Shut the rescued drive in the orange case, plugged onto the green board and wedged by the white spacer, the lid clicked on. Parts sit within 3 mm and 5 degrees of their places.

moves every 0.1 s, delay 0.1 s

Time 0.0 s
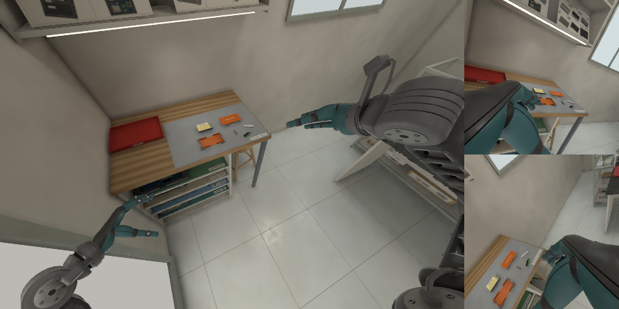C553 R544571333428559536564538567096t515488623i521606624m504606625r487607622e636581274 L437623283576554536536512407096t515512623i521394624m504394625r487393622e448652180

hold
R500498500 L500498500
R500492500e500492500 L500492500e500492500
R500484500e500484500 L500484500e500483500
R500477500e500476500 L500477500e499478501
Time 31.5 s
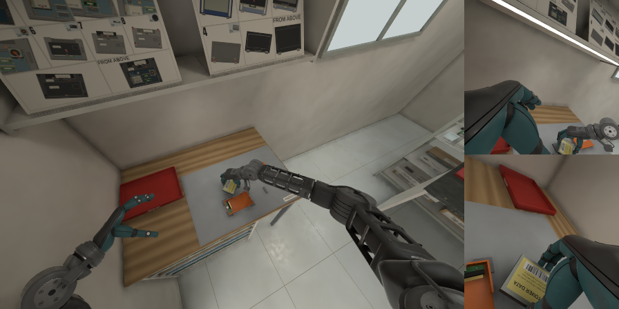C553 R497696345500600500405500531064t516506625i524585625m506585625r490543556e591621291 L437623283576554536536512407096t515512623i521394624m504394625r487393622e447652180

R505500488499462500500
R505500488499463500500
R506500489500463500500
R506500488500462500500
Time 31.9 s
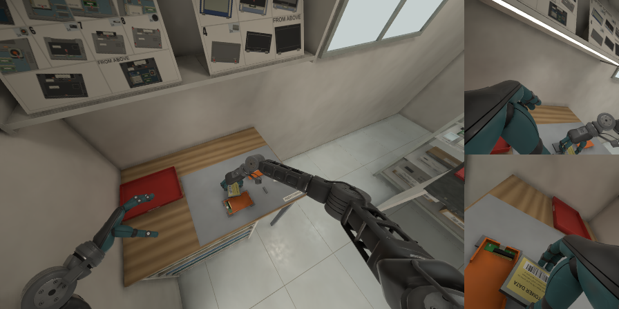C553 R500696340500600500403500476064t516506625i524585625m506585625r490543556e587620294 L437623283576554536536512407096t515512623i521394624m504394625r487393622e447652180

R506500488499462500500
R506501488499462499500
R506501489500463499500
R506500489501463499500
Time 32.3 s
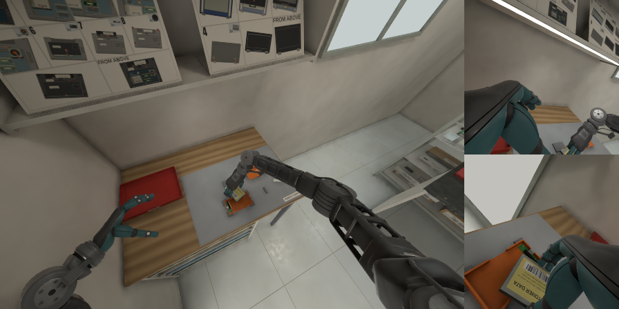C553 R503696335499600500430499428064t516506625i524585625m506585625r490543556e576619296 L437623283576554536536512407096t515512623i521394624m504394625r487393622e447652180

R507500488500462499500
R507501488500462499500e477492506
R506501488500463499500
R506500488501463499500
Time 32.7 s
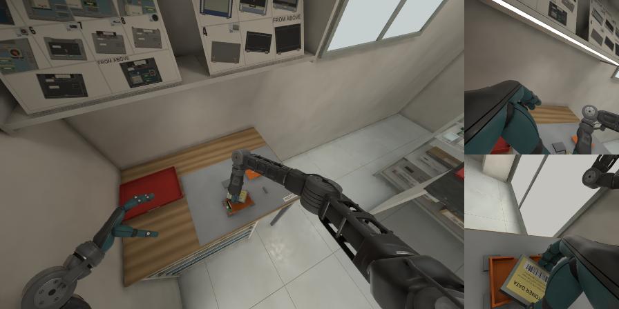C553 R505696330499600500479499402064t516506625i524585625m506585625r490543556e566616299 L437623283576554536536512407096t515512623i521394624m504394625r487393622e448652180

R506501488500464499500
R506502490500467499500
R504506493500477499500
R502509496500487500500
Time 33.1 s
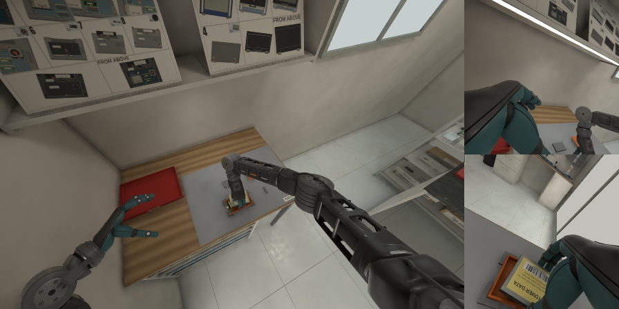C553 R508697325500600499531500405064t516506625i524585625m506585625r490543556e561615299 L437623283576554536536512407096t515512623i521394624m504394625r487393622e448652180

R501507498500494500500
hold
hold
hold
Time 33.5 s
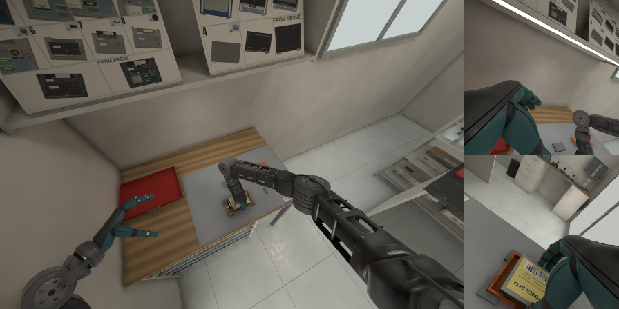C553 R509699324500600500543500410064t516506625i524585625m506585625r490543556e559615299 L437623283576554536536512407096t515512623i521394624m504394625r487393622e447652180

R501503500
R501507500500501499500
R501508499
R500507499
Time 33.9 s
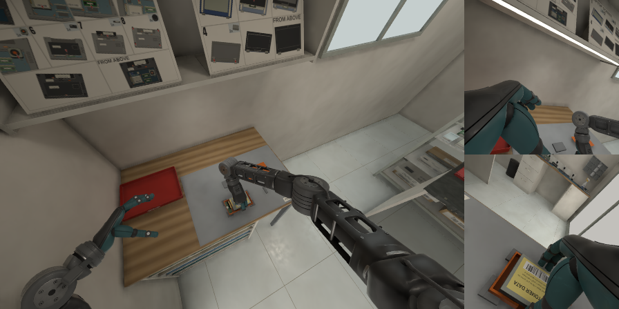C553 R509701324501600499542499409064t516506625i524585625m506585625r490543556e559616298 L437623283576554536536512407096t515512623i521394624m504394625r487393622e447652180

R500507500
R500506500
R499505499
R498505499
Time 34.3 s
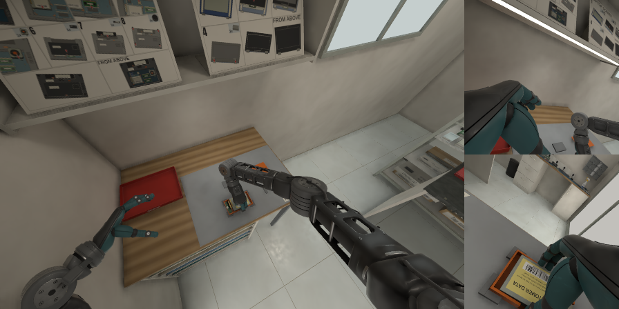C553 R509703324501600499542499409064t516506625i524585625m506585625r490543556e557617297 L437623283576554536536512407096t515512623i521394624m504394625r487393622e447652180

hold
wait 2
R500502499500499500500
R501500499
R501500499500500498500
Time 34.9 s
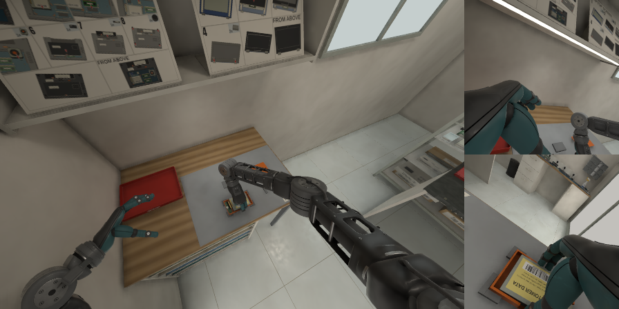C553 R509703324501600500543499410064t516506625i524585625m507585625r490543556e557617297 L437623283576554536536512407096t515512623i521394624m504394625r487393622e447652180

R501500499501500497500
R499501499501500497500
R499502500501500497500
R499503500501500497500
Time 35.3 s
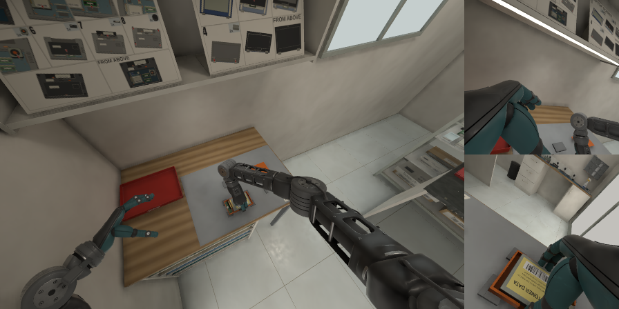C553 R509703323504600501543499410064t516506625i524585625m506585625r490543556e557617297 L437623283576554536536512407096t515512623i521394624m504394625r487393622e447652180

R499503500
R499502500
R498501500
R498501499
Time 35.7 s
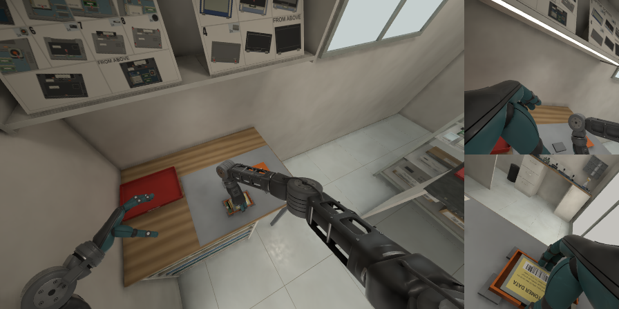C553 R509704323506600502543499410064t516506625i524585625m506585625r490543556e554617297 L437623283576554536536512407096t515512623i521394624m504394625r487393622e447652180

hold
hold
hold
R496501498
R493501497
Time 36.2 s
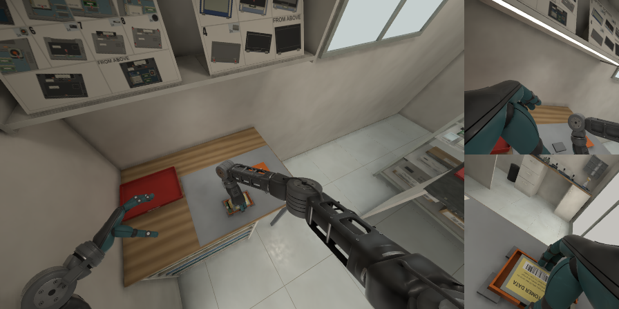C553 R509704323506600502543499410064t516506625i524585625m506585625r490543556e554617297 L437623283576554536536512407096t515512623i521394624m504394625r487393622e447652180

R490501496
R491501495
R489501494
R486501494
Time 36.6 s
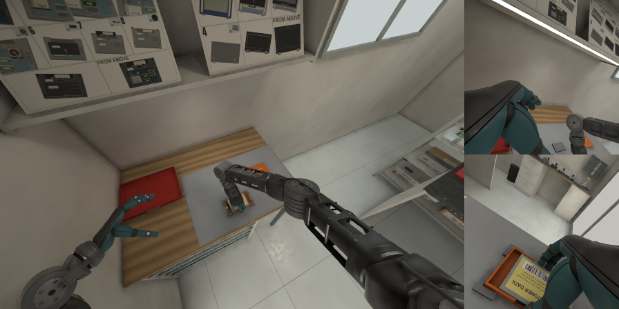C553 R507704322507600502543499410064t518506625i525585625m507585625r490543556e552617296 L437623283576554536536512407096t515512623i521394624m504394625r487393622e447652180

R486501493
hold
R491500496
R495500497
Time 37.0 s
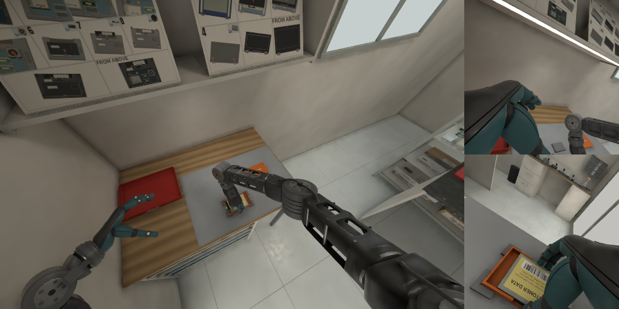C553 R506704322508600502543499410064t520506625i526585625m508585625r490543556e550617295 L437623283576553536536512407096t515512623i521394624m504394625r487393622e447652179

R498500499
R501500501e504497503
R503500502e505497503
R506500502e505498503
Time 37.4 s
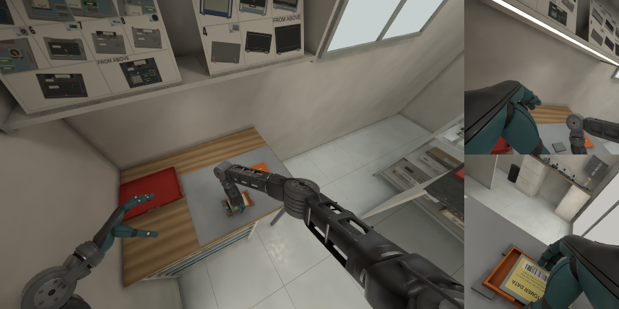C553 R507704322507600502543499410064t518506625i525585625m507585625r490543556e552617296 L437623283576554536536512407096t515512623i521394624m504394625r487393622e447652180

R505500502e504499501
hold
Rt504539493
hold
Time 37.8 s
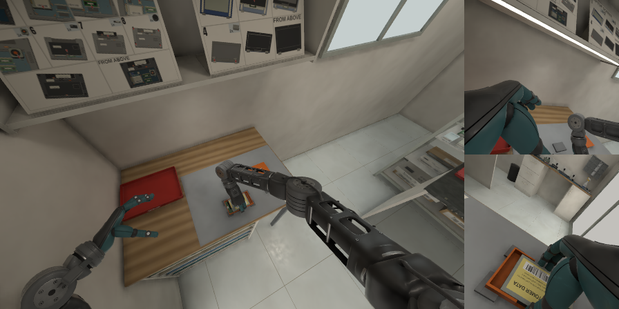C553 R508704323506600502543499410064t516506625i524585625m506585625r490543556e554616297 L437623283576554536536512407096t515512623i521394624m504394625r487393622e448652180

hold
R499500500
R496500498t504530496i499485499m500485497
R496500498t501510500i500495500m500495500
Rt499499500i500501500m500501500
Rt498497500i500503500m500503500
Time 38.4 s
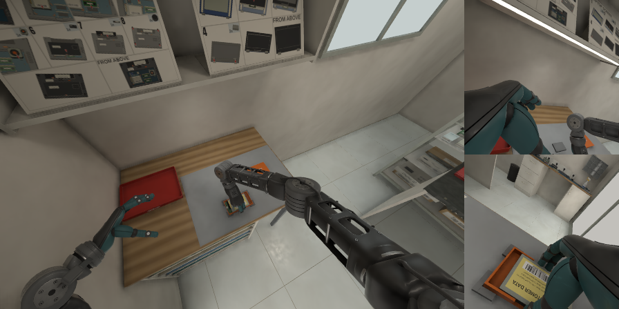C553 R507704322506600502543499410065t518506625i524585626m507585625r490543556e553616297 L437623283576554536536512407096t515512623i521394624m504394625r487393622e447652180

Rt498496500i499505500m500505500
Rt498494500i499508500m500509500r500498504
Rt499496500i500506500m500507500r500497506
Rt499499500m500504500r500497507
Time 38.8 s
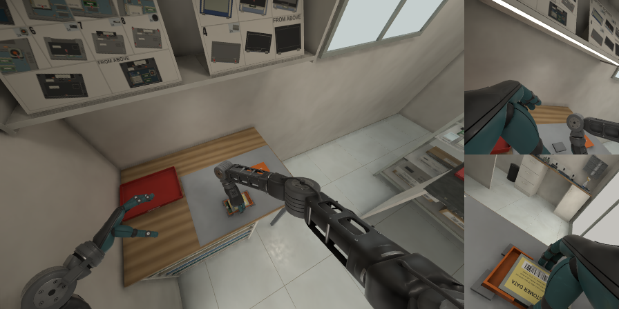C553 R507704322506600502543499410075t516500625i524591626m507591625r490542556e552616297 L437623283576554536536512407096t515512623i521394624m504394625r487393622e447652180

R500499500r500499506
R500491500m500499500r500500504
R501481501r500501503
R502476502
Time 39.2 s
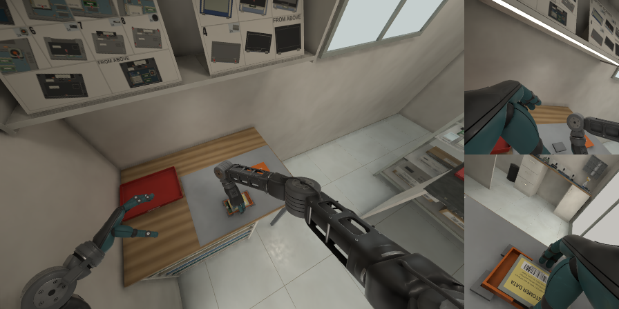C553 R507702322506600502543499410080t515499625i524594626m507594625r490540564e553616297 L437623283576554536536512407096t515512623i521394624m504394625r487393622e447652180

R502478501
R500487500
hold
hold
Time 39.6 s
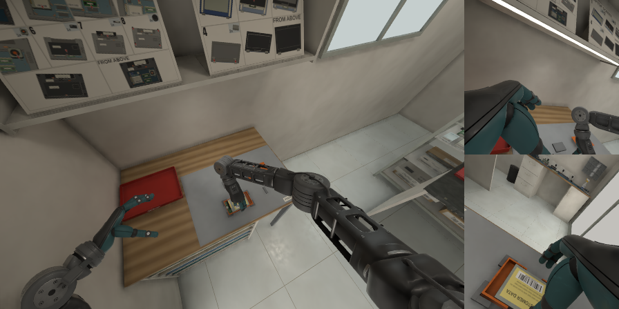C553 R507694323506600502543499410080t515499625i524594626m507594625r490540566e559614300 L437623283576554536536512407096t515512623i521394624m504394625r487393622e447652180

R500500500
hold
Rt500499500i499502500m499494499
Rt500496500i496506500m498474491
Rt500492499i493509499m499459474
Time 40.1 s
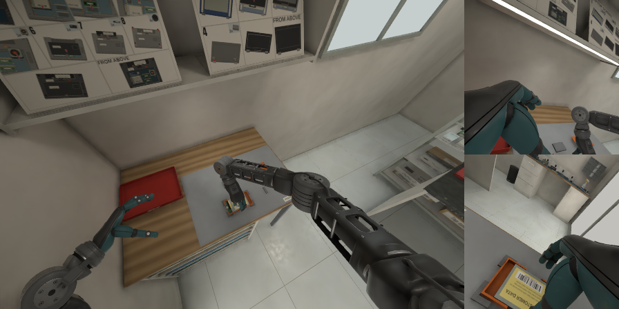C553 R507694323506600502543499410079t515499625i523595626m506590625r490540566e558614300 L437623283576554536536512407096t515512623i521394624m504394625r487393622e447652180

Rt500490498i493509498m500459460
Ri495505498m500476460
Ri498503499m500491479
Ri498501500m501497492
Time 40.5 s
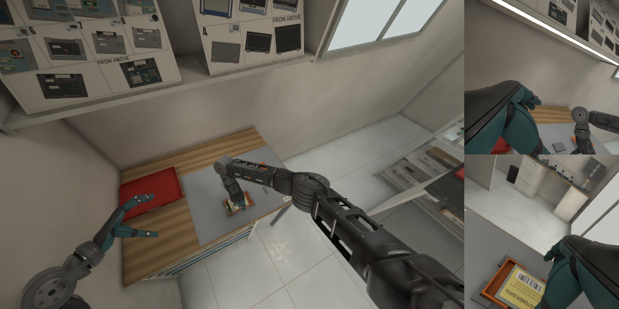C553 R507694323506600502543499410071t515489623i516605624m505544581r490540566e558614300 L437623283576554536536512407096t515512623i521394624m504394625r487393622e447652180

Ri499500500m501500496
hold
hold
Rm500500499
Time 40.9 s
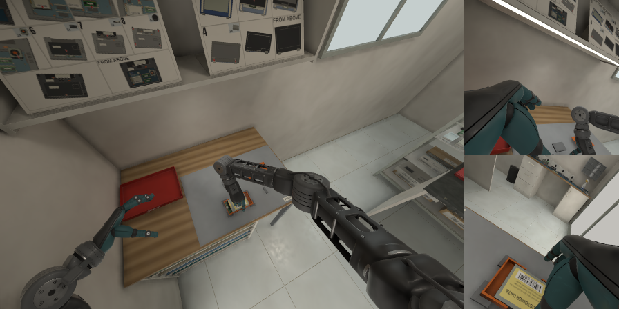C553 R507694323506600502543499410072t515488623i515606624m506544575r490540566e558614300 L437623283576554536536512407096t515512623i521394624m504394625r487393622e447652180

R502500500500503500500t500510502i500495502
R510500505500516501500t500516501i500489502
R519501510500529502500t500516498i500486501
R525502513500536503500t500512494i500488497
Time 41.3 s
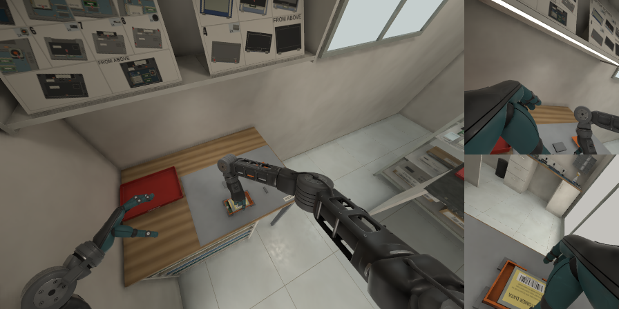C553 R510694324506600501528499404056t515500624i515597626m506544575r490540566e561614300 L437623283576554536536512407096t515512623i521394624m504394625r487393622e448652180

R525502512500538503500t501511486i500490491e543501497
R524501512500538503500t501510485i501488482e544500495
R524501512500537503500t501511488i501489485e544501492
R524502512500537503500t501512494i501490491
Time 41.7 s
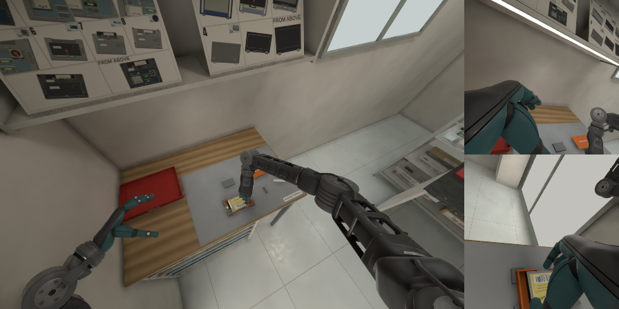C553 R520695329502600499473500404033t516514610i516580612m506544575r490540566e579615298 L437623283576554536536512407096t515512623i521394624m504394625r487393622e448652179

R524501512500537503500i501490498
R524501512500537503500t501504500i501495500
R524502511501537503500i500495500
R524502511502537502500t500499500i500498500
